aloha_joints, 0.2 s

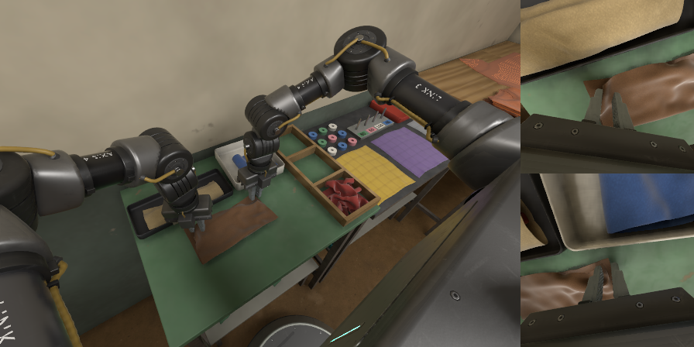R joints 98 13 -121 96 -56 6 -6, 517 -107 19, -1 6 -100, -3 -100 -6, 15. L joints 96 14 -115 97 -62 4 -40, 513 96 30, 0 -7 -100, -53 -84 6, 18. Torso joints 752. Base. Camera 161 175 615, 52 -43 -74, -60 -80 5
[1.682, 0.240, -2.001, 1.689, -1.084, 0.074, -0.690, 0.16, 1.719, 0.221, -2.117, 1.674, -0.985, 0.110, -0.096, 0.14, 0.752, 0.000, 0.000, 0.000]

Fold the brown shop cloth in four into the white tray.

[1.683, 0.244, -2.003, 1.683, -1.084, 0.077, -0.699, 0.22, 1.720, 0.227, -2.118, 1.679, -0.984, 0.107, -0.098, 0.18, 0.752, 0.000, 0.000, 0.000]
